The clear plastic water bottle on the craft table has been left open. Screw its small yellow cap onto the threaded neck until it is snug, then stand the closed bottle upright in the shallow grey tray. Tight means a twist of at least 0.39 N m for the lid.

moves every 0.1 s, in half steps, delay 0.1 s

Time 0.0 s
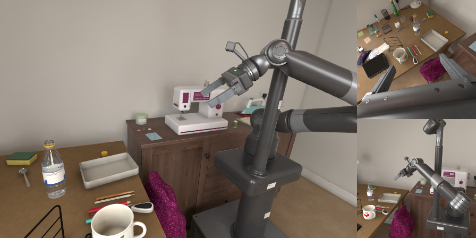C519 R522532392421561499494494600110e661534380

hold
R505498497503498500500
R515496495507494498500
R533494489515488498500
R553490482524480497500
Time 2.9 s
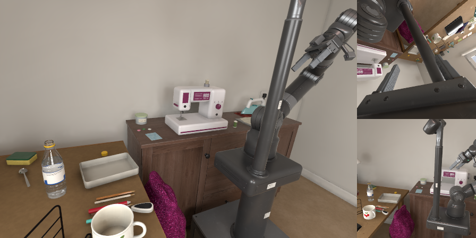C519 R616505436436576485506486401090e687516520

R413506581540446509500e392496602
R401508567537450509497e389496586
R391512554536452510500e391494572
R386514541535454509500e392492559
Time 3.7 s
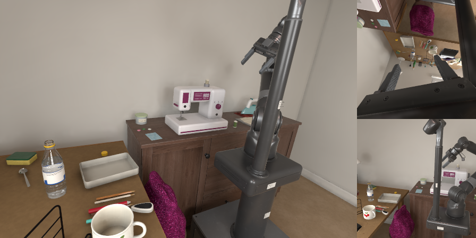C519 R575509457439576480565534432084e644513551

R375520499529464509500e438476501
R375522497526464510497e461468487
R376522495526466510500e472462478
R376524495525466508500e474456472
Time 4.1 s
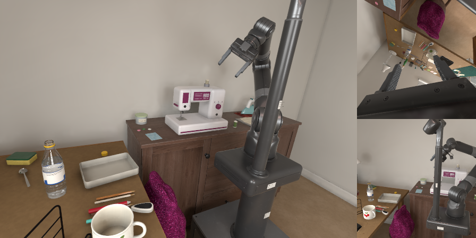C519 R550514457440577479577549459081e629509552

R379524489525468508500e480444459
R379526489525468508500e476440452
R379526487525468511500e468436445
R379528487523468510496e465434437
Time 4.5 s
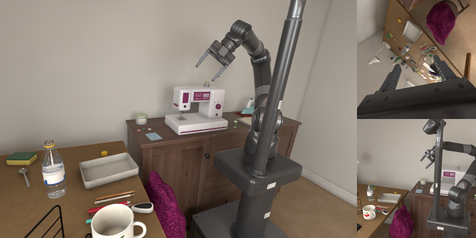C519 R526519455441578479581558488081e623498545

R379528484525468508500e461430426
R378530481525468508495e460422406
R378530478526468510500e454422395
R379532474526470510500e450426381
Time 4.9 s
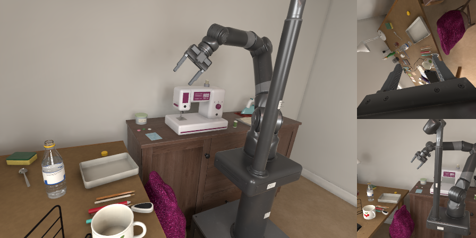C519 R502525451442578479577562517076e614484530

R379532471525470508500e442430369
R382532468525470508500e437440357
R409522476519476509500e454456377
R454508489e487472412
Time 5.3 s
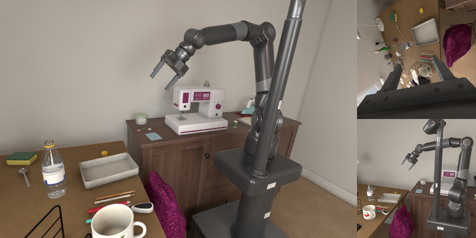C519 R479531445442579480567560544076e602471505

R487498502e512482441
Re518486452
Re516488455
Re513490455
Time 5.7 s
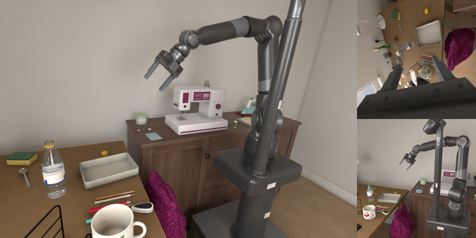C519 R475532444441578480565560547076e602466491

Re511490457
Re510492461
Re509494463
Re508494467
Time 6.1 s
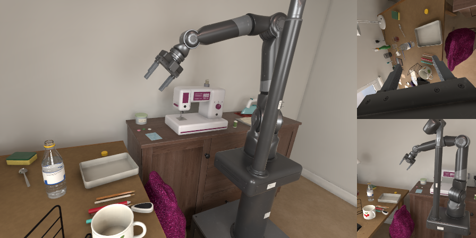C519 R475532444441578480565560547076e604464483

Re506496468
Re505496473
R500498500e506498476
Re504498480
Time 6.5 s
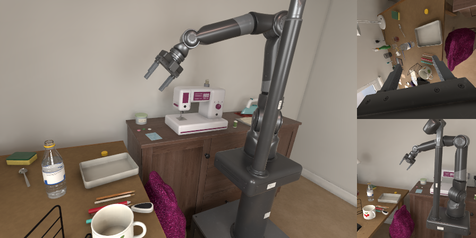C519 R475532444441578480565560547076e606463476

R481504491506494502497
R440516474516482503500e449504391
R406526455526470507500e414516347
R390532446530464508500e397530354
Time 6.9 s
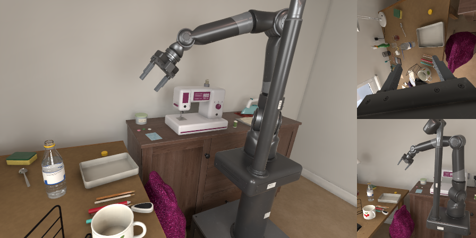C519 R468534441442579481560558556076e603463466

R412522452526468510500e418530409
R450514472e454516473
Re487500518
Re501494533
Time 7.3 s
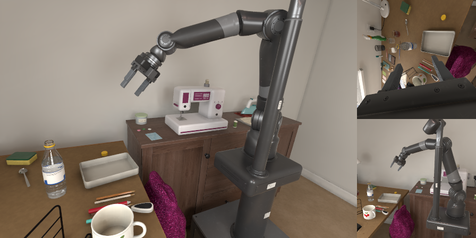C519 R453538434442579483547551572073e586468445

Re500494530
Re500496527
Re499496526
R500498500e497498524
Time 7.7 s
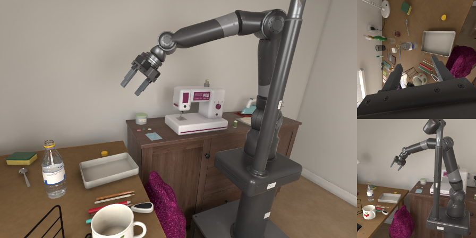C519 R454538434441579482547551572073e586467451

Re499498523
hold
Re498498520
Re497498524
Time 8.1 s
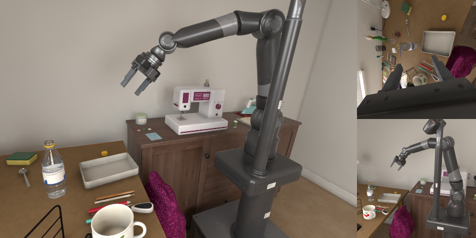C519 R454538434441579482547551572073e585467455

hold
Re497500519
R495502493503496503497
R463510473514484505500e459512501
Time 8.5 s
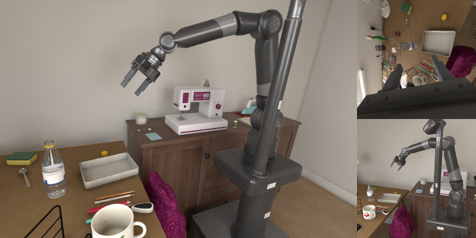C519 R454538434441579482547551572073e585467459

R427522441527470508500
R407530424533462511500
R411528416536460513500
R418526412538462515500
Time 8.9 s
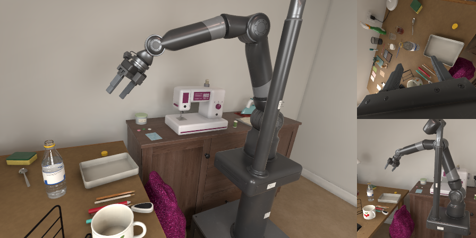C519 R440542422440579484528539588070e572471457

R424528404539464513496
R430530404538466515500e433554431
R435534411536470513500
R438538425529476512500
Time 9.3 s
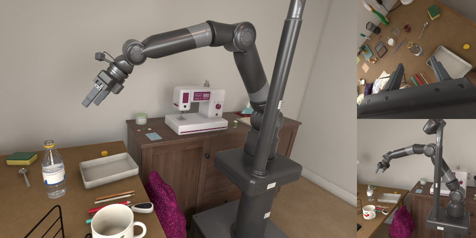C519 R425548404437577490502515599066e556481446

R440546442522484509497
R439554460513490506500
R442558475507494504500
R450554490
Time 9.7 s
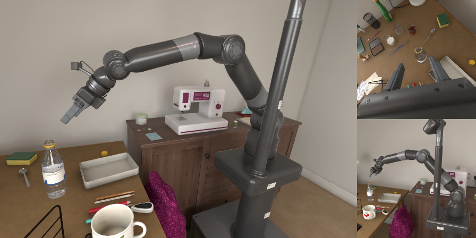C519 R413558394434575494491501600063e545494435

R460544494
R472530499
R483520498
R491508498
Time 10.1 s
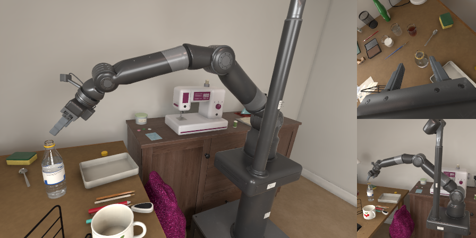C519 R405566393434575494491500600063e537503433

hold
R500498500
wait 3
R496506502500500500497
R489514504500500500495
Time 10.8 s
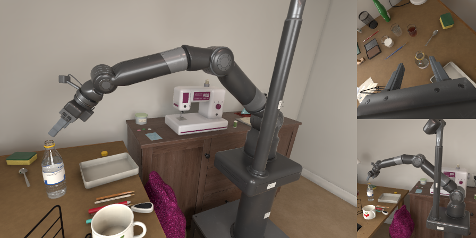C519 R405567392434574493491500600063e536504433

R479530506
R471538506
R468542506500500500494
R470536503500500500496
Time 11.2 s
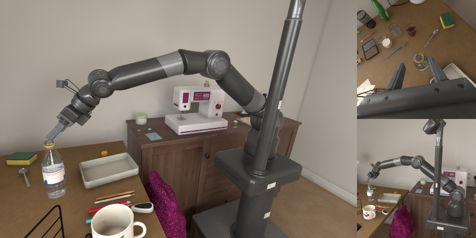C519 R401572393434575494491500600058e532509433

R476532500
R477528499
R483520498
R489512498
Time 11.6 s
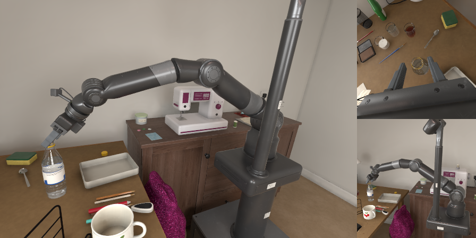C519 R396579394434575494491500600054e527516433

R496504499
hold
hold
R500500500500500500468
hold
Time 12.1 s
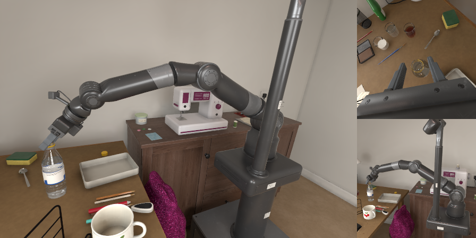C519 R394581394434575494491500600054e526519433

hold
hold
hold
hold
